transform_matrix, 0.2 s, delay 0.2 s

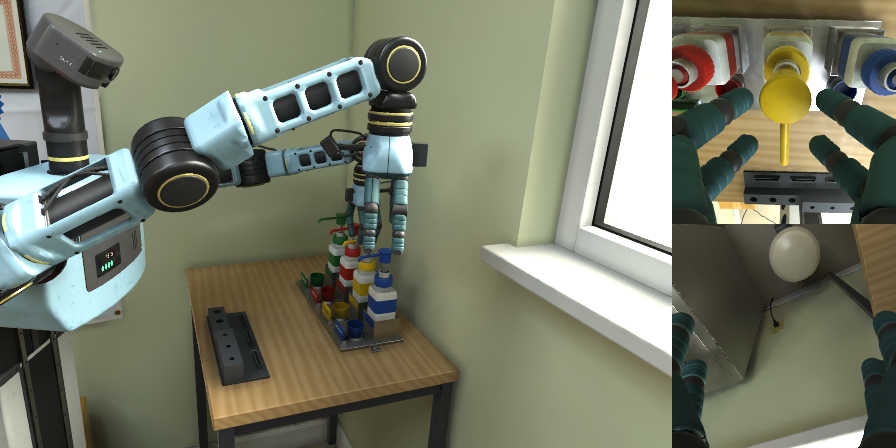R 577 -114 421, 0 0 -100, 0 100 0, 112, tips 19 -66 131, 19 66 131, -19 66 131, -19 -66 131. L 545 407 230, 0 2 -100, 42 -91 -1, 39, tips 18 28 131, 19 -27 131, -19 -27 130, -19 27 130. Base. Camera 553 -787 642, -6 95 -31, 100 7 4
right matrix: -1.000 0.000 -0.002 0.577 0.000 1.000 -0.002 -0.114 0.002 -0.002 -1.000 0.421; gripper: 0.112; thumb: 0.019 -0.066 0.131; index: 0.019 0.066 0.131; middle: -0.019 0.066 0.131; ring: -0.019 -0.066 0.131
left matrix: 0.909 0.417 0.004 0.545 0.417 -0.909 0.018 0.407 0.011 -0.015 -1.000 0.230; gripper: 0.039; thumb: 0.018 0.028 0.131; index: 0.019 -0.027 0.131; middle: -0.019 -0.027 0.130; ring: -0.019 0.027 0.130
base: 0.000 0.000 0.000

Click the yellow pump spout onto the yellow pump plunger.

right matrix: -1.000 0.000 -0.003 0.576 0.000 1.000 -0.002 -0.114 0.003 -0.002 -1.000 0.421
left matrix: 0.909 0.417 -0.001 0.546 0.417 -0.909 0.003 0.408 0.000 -0.003 -1.000 0.244; gripper: 0.028; thumb: 0.018 0.021 0.131; index: 0.019 -0.021 0.131; middle: -0.019 -0.021 0.131; ring: -0.019 0.021 0.131
